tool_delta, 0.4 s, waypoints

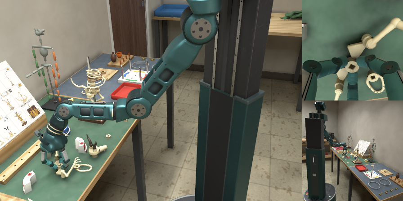R -393 776 869, 0 100 0, 89 0 46, 18, tips 0 -18 152, 14 8 152, -15 9 152. Base. Camera 1592, -2 50 87, 100 4 0

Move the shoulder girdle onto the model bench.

R501501512499499503485t500516492i482492490m519492489 B500500500
